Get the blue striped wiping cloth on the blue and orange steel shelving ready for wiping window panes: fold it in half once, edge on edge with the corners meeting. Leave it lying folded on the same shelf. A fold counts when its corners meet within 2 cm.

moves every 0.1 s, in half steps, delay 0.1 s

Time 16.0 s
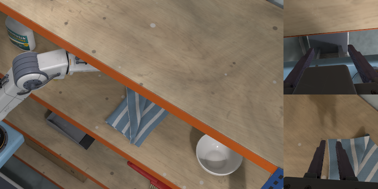C559 R514848486497587550600500505024e445783437 L393868475500600501583500444080e329768476

R512548514
R510538511499502497500
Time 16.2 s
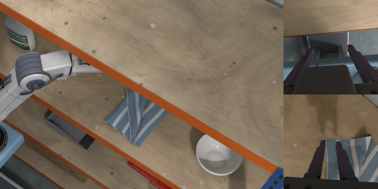C559 R515852487497587550600501505024e447784437 L393868475500600501583500444080e329768476

R504524505
R502514501
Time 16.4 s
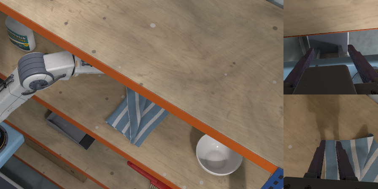C559 R516856488498587550600500505024e448786438 L393868475500600501583500444080e329768476

R500510500500500500500
R500510500
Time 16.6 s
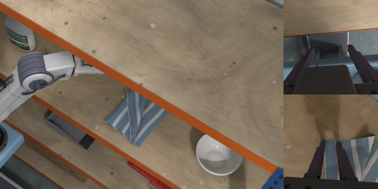C559 R516857488498587550600499505024e448785438 L393868475500600501583500444080e329768476

R500510500500500500493
R500510500502500501500
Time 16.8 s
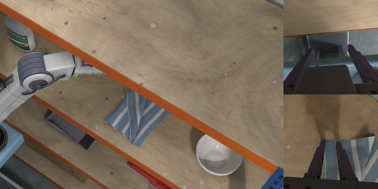C559 R516857488498587550600500505023e448786438 L393868475500600501583500444080e329768476

R500508500504500500495
R501508498506500501500
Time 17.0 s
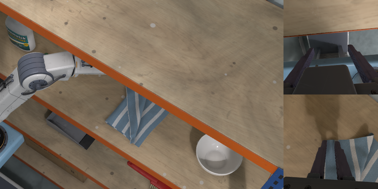C559 R516857488498586551600499505013e448786438 L393868475500600501583500444080e330768476

R499508497509500501495
R498508499509500501500
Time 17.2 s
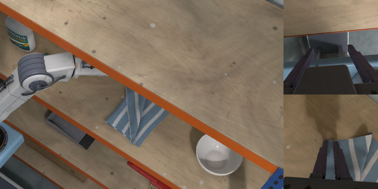C559 R516857488498585553600500505006e448786438 L393868475500600501583500444080e330768476

R498508499508500502495
R500508500506500501500
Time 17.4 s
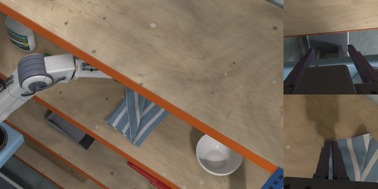C559 R516857488498583556600499505002e448785437 L393868475500600501583500444080e330768476

R498506499506500501500
hold
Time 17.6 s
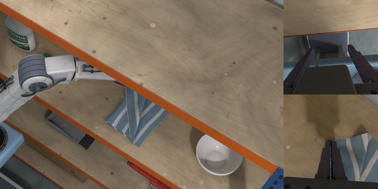C559 R516857488498582557600500505002e449786436 L393868475500600501583500444080e330768476

hold
hold
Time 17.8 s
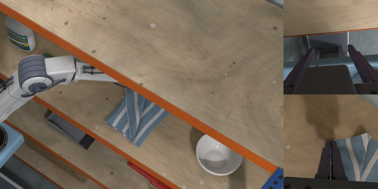C559 R516857488498581559600500504002e449785436 L393868475500600501583500444080e330768476

R496476491503498502500
R494444482506498501500
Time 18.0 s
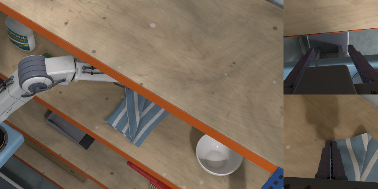C559 R516857488498581559600500505002e449785436 L393868475500600501583500444080e329768476

R498418476509498501500
R506414475509502501500
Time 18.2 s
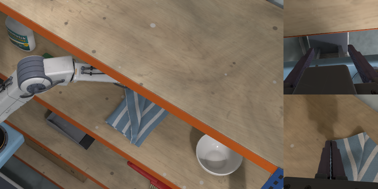C559 R516851486497580561600500505002e448785435 L393868475500600501583500444080e329768476

R526422473511510502500
R544430470512520500500
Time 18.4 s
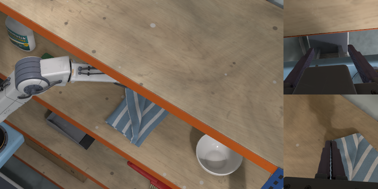C559 R517843484497578563600500504002e447784433 L393868475500600500583500444080e329768476

R561442469514526499500
R572452471514530499500
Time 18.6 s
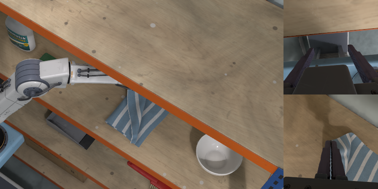C559 R521837481501576565600500498002e447784431 L393868475500600500583500444080e329768476

R581464470515532498500
R584476474515532498500
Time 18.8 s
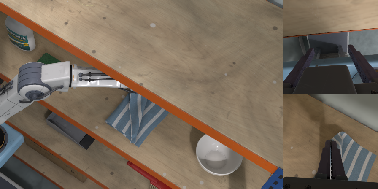C559 R527833479507572568599501489002e449785430 L393868475500600501583500444080e329768476

R560486483511524497500
R530494493
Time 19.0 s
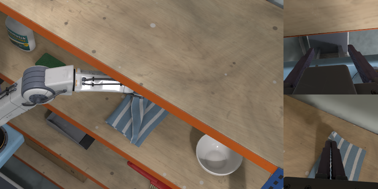C559 R535831476515569571598501479002e452787428 L393868475500600501583500444080e329768476

hold
hold
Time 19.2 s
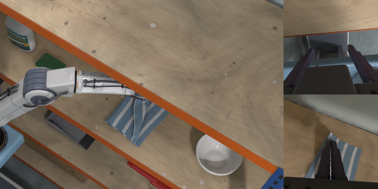C559 R537831476517568571597500476002e453788427 L393868475500600501583500444080e329768476

hold
hold
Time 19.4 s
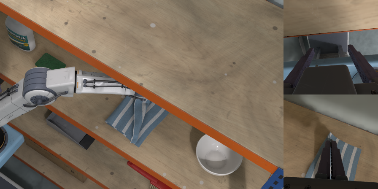C559 R537831476517568571597500476002e453788427 L393868475500600501583500444080e329768476

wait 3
R532502494503510499500
R562504486503520499500
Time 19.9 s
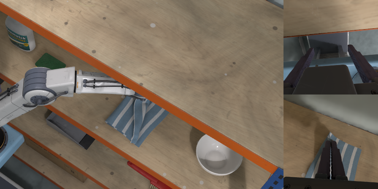C559 R537831476518568571597500476002e453788427 L393868475500600501583500444080e329768476

R583510483504528498500
R584514485505530496500
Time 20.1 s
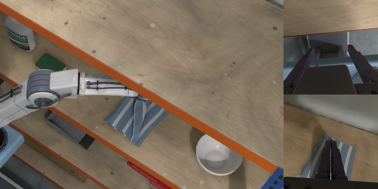C559 R544831474522568570595501469002e455790427 L393868475500600501583500444080e329768476

R575530492505528496500
R566548496504526498500
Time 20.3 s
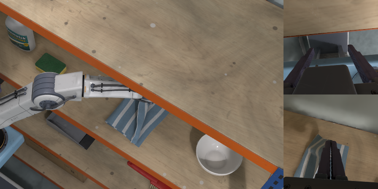C559 R551833473529566569592500461002e458793427 L393868475500600501583500444080e329768476

R553560502504524498500
R545566504503522499500
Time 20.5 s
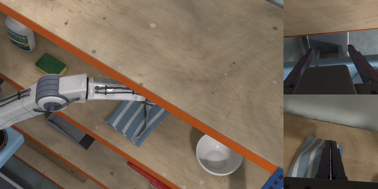C559 R557837473535565567589500454002e461796427 L393868475500600501583500444080e329768476

R531562507501520498500
R521560508500516500500
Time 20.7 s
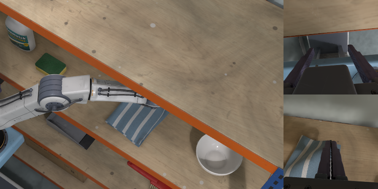C559 R560843473539565565585501448002e462797428 L393868475500600501583500444080e329768476

R511556509498514499500
R506552509500512500540
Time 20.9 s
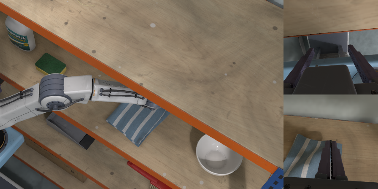C559 R562849474543564563583500444002e462798429 L393868475500600501583500444080e329768476

R505536508500508500540
R502516504500504500540
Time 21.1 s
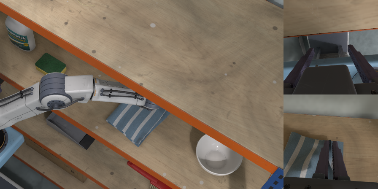C559 R563853475545564562581500441022e462798430 L393868475500600501583500444080e329768476

R500504500500502500518
hold
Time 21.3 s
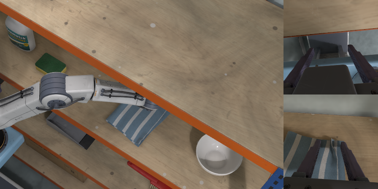C559 R563855475545565561580500440056e462798430 L393868475500600501583500444080e329768476

hold
R501500498500500500487
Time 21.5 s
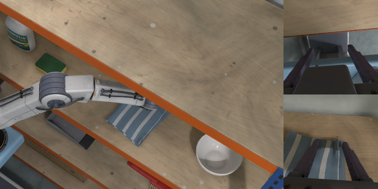C559 R563855475546564561580500440056e462798430 L393868475500600501583500444080e329768476

R507502497
R511504493500502500485
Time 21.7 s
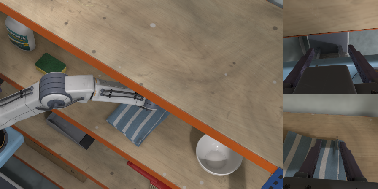C559 R563855475546564561580500440043e462798430 L393868475500600501583500444080e329768476

R521506489500506500500
R528504484500508500487
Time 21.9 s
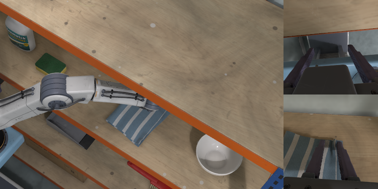C559 R564855475546564561580500439028e463799430 L393868475500600501583500444080e329768476

R538504488500508500500
R540502492498508499500
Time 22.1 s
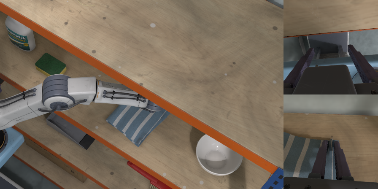C559 R567855473548565560578500437015e464800430 L393868475500600501583500444080e329768476

R533504496
R520504498
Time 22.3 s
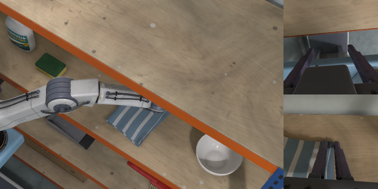C559 R571856472549565558577500436015e466803430 L393868475500600501583500444080e329768476

R510504499500502500500
R503502499
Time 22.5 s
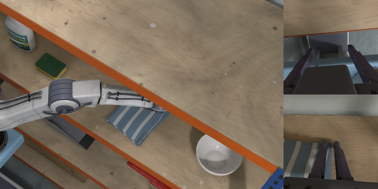C559 R572856472549565558576500435015e468806430 L393868475500600501583500444080e329768476

hold
hold
R492472490501504498503
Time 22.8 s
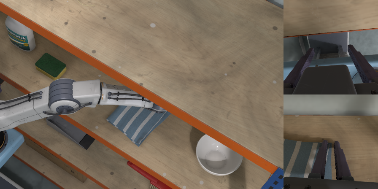C559 R572856472550565558576500435015e468806430 L393868475500600501583500444080e329768476

R481444477504506498531
R461424457505506496500
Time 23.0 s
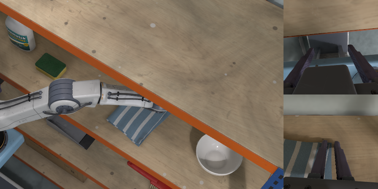C559 R572855472550565558575500434018e467805430 L393868475500600501583500444080e329768476

R438426444505502496530
R423428434
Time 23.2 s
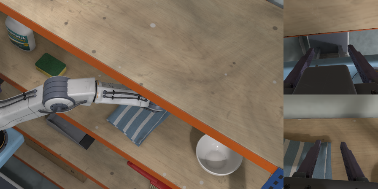C559 R569848469552563558574500433046e463799428 L393868475500600501583500444080e330768476

R414430429504496498505
R411438427504494498500
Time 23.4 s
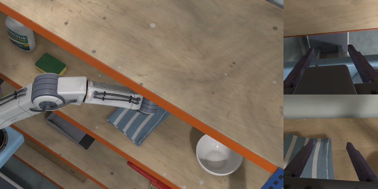C559 R563842463553561558574500432076e456791425 L393868475500600501583500444080e330768476

R408446425505494496500
R403452425504492498500
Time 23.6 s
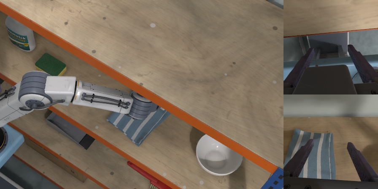C559 R555836456553560560575500434080e449785422 L393868475500600500583500444080e330768476

R401456424504492498500
R402456422504490498500
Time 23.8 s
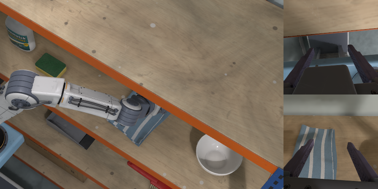C559 R546832450553559561576500435080e441780420 L393868475500600500583500444080e330768476

R404456423504490498500
R402456422504490498500
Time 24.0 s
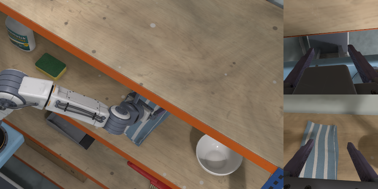C559 R538828443552557563577500437080e434776417 L393868475500600500583500444080e330768476

R401458424504490498500
R401458424504492498500
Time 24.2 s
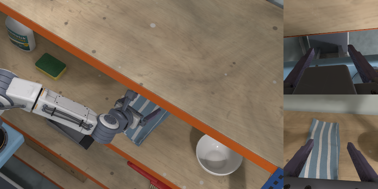C559 R529824436551556566579500439080e428774416 L393868475500600500583500444080e330768476

R408460428504492498500
R435472449
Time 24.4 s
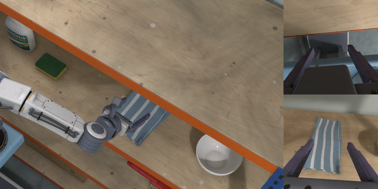C559 R520820429550554568581500441080e422772415 L393868475500600500583500444080e330768476

hold
hold
